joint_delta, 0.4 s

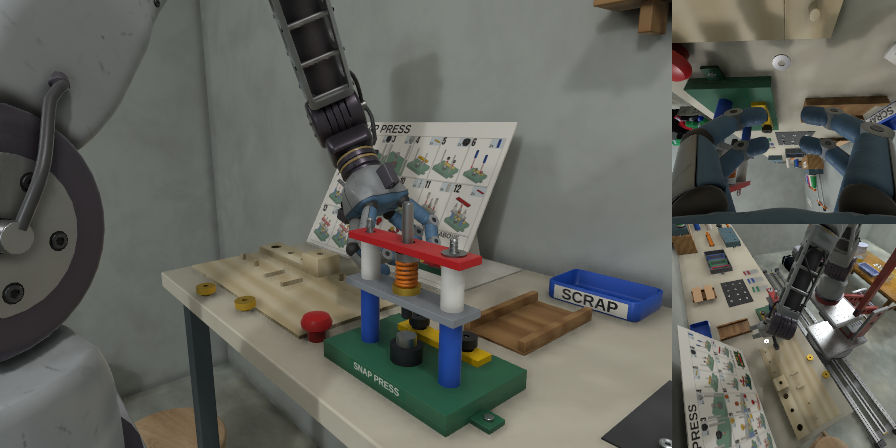R joints -31 36 107 -36 64 54, 762 124 901, 0 -61 -79, 100 0 0, 33, tips 19 -24 131, 18 25 130, -18 24 130, -18 -25 131. Torso joints 374. Camera 325 -316 1104, 57 79 -22, 81 -59 -2

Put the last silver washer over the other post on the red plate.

R500531506489468524499t500500500i500500500m500500500r500500500
